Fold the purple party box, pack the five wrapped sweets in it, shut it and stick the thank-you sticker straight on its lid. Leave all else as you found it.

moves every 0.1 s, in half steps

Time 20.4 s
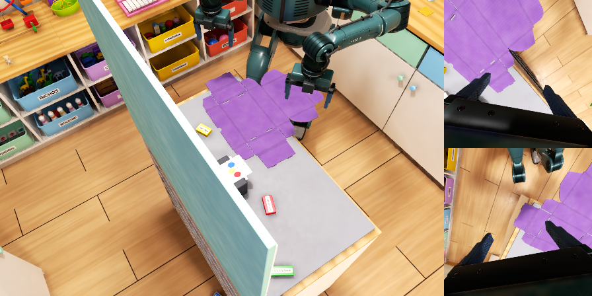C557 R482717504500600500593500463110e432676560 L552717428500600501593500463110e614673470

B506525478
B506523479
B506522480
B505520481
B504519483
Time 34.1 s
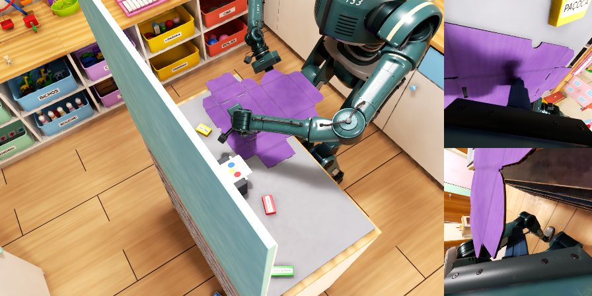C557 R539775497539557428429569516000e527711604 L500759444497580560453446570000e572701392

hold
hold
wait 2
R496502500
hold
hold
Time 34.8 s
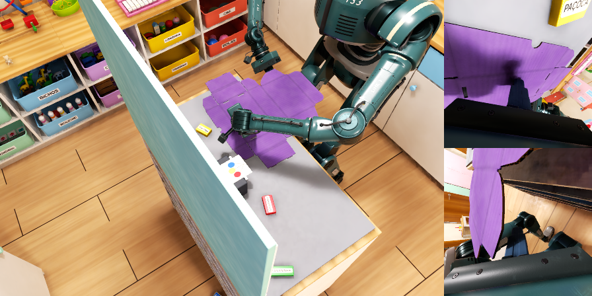C557 R539775497539557428429568516000e527711604 L500759444497580560453446570000e572701392

R493474495
R491444490
R490418492
R490402492
R479396487
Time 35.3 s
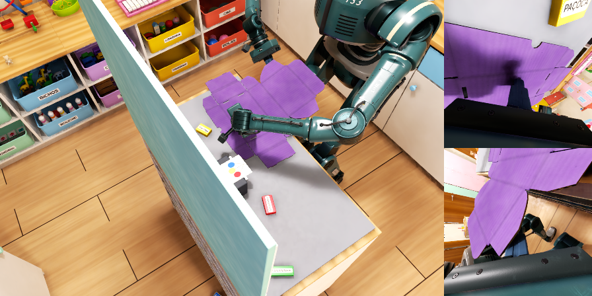C557 R537756496539558428429568516000e523702606 L500759444497580560453446570000e572701392

R464400477
R448412464
R435428453501502498500
R423448444503508497500
R418466440509516495500
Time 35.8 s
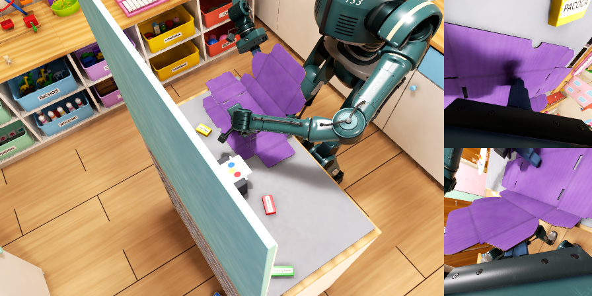C557 R521736485537559428430569520000e516703600 L500759444497580559453447570000e572701392

R422492441514522493500
R429516446516524491500
R443546458519524490500
R458566470518526492500
R476574480521528491500
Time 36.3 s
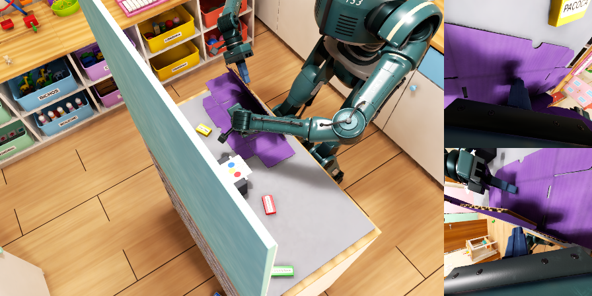C557 R507744474527567431443569545000e509713586 L500759444497580559453446570000e572701392

R487572484523530490500
R488562487521528491500
R481556488518524492500
R485562494516514493500
R488568497
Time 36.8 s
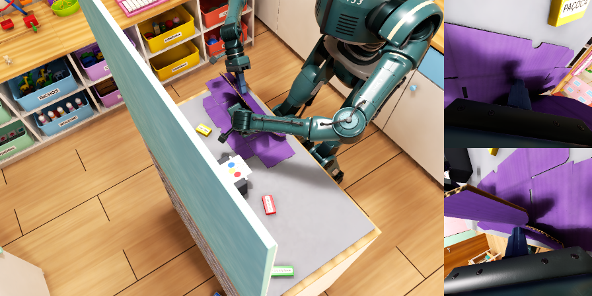C557 R504752471518574435457565562000e509718580 L500759444497580559453446570000e572701393

R492568499
hold
hold
hold
hold
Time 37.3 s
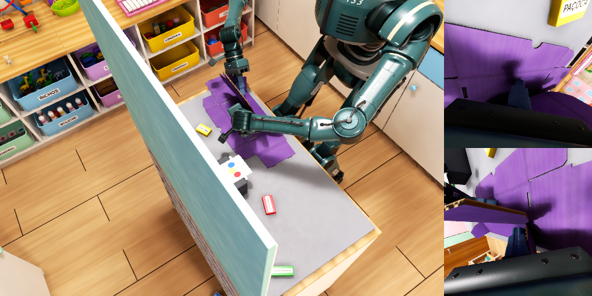C557 R503754470517573434457566562000e509719580 L500759444497580560453446570000e572701393

R503544503
R510520508
R519494512
R537480521
R549474528
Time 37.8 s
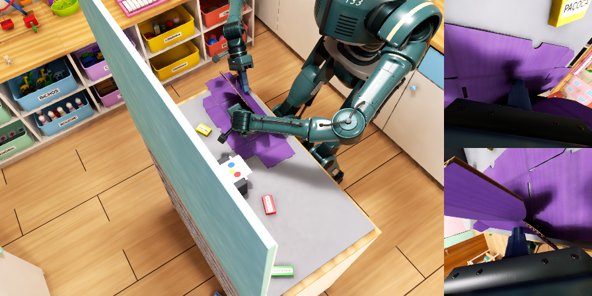C557 R508750473518576437458563565000e509718581 L500759444497580560453446570000e572701392

R552484527
R547500527
R538518539
R527530552498498495500
R505528552484496487500
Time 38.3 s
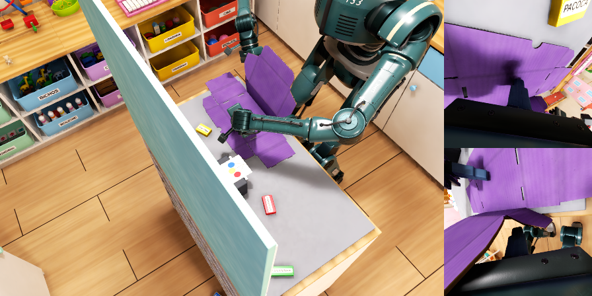C557 R519753484520574436459566563000e514712592 L500759444497580559453446570000e572701392

R482520546469494479500e533450565
R462516543468496477500e534474544
R440514526491496484500
R429510506518494492500
R429506483535492499500
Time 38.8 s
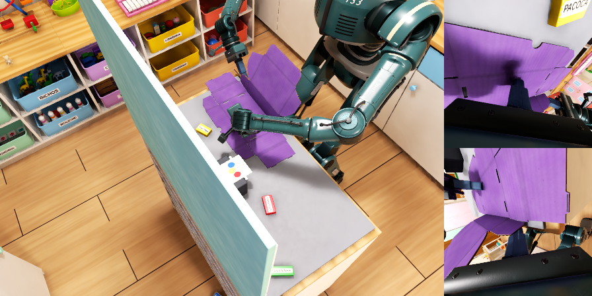C557 R505756491533566433466575557000e517708598 L500759444497580559453447570000e572701392

R439504465543492500500
R462502444548492498500
R487500430550490498500
R506500436552490499500
R518502449553490502500
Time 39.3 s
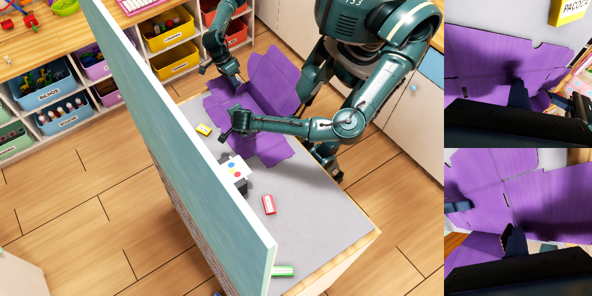C557 R500756477538587468461547579000e501716567 L500759444497580559453447570000e572701392

R529506460552492505500
R539506466548492508500 L503520499
R543506478539494511500 L508500497
R534502490524498510500e490486455 L517482494496500500500
R501492492508516507500e485476490 L544478498491496512500
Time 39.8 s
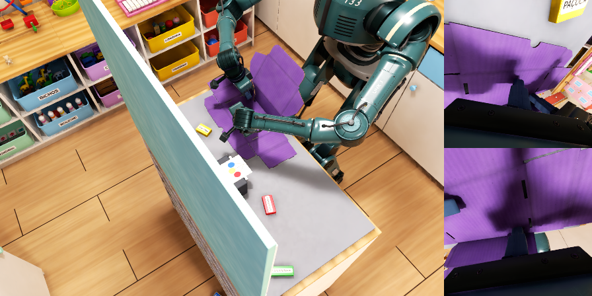C557 R509756470531595506455509589000e495714543 L503757443496582558453448571000e574700390

R465482484496534505500e487478512 L566486502484492524500
R443480480494548504540 L566500507484490528500
R437480475500560500540 L538510508488492525500
R434482465506568496540 L517524507491494518500
R439486454507570494540 L505534504496498509500
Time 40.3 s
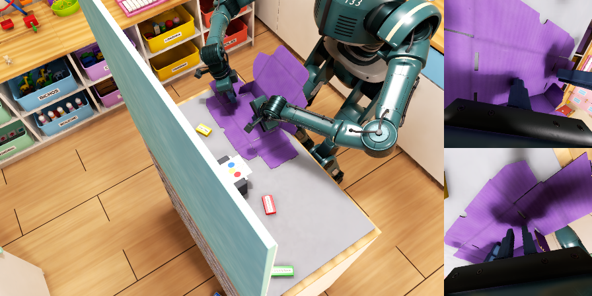C557 R494751462529595491506508600022e493709542 L514759445475585546459447574000e589698380

R449494443507572494540 L502532501
R461504435506572496540 L500526500
R472514429508572497540
R486520426509570495540
R502526425507570494537
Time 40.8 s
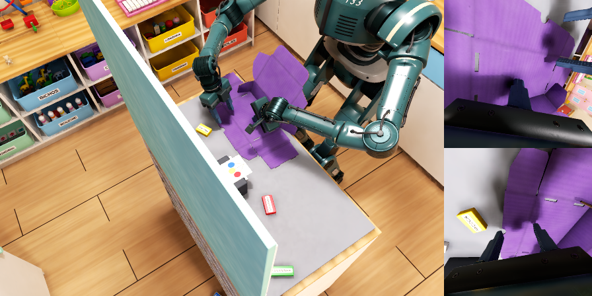C557 R487752446525595481561500579062e495709529 L514760445473584547460446574000e590699380

R515532431506570496500
R518538445505558498500
R509540471503530499500
R501534492
R500528500
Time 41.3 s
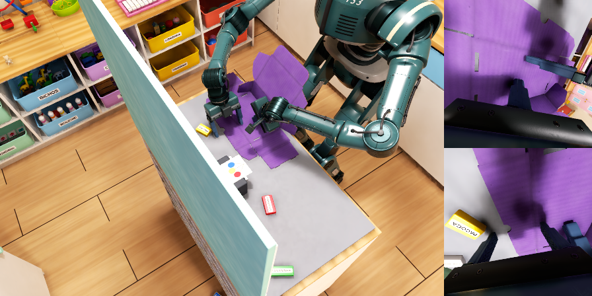C557 R490758435517595475587497549090e499712522 L514760445473584547460446574000e590699380

R501528503 L500524500
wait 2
R510516502 L501504498
R518506503503500497500 L503488497e497484497
R525504501 L512488496
R529506503 L519496495
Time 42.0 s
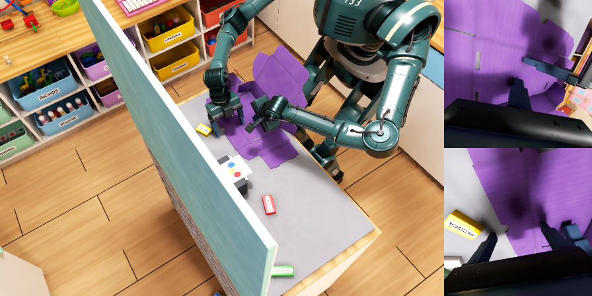C557 R492758435517595476588496547091e499713522 L515758445474585547459447574000e591697379

R526506504 L515518495
R525506508 L503532497
R523506511 L500526500
R521504513
R517496511
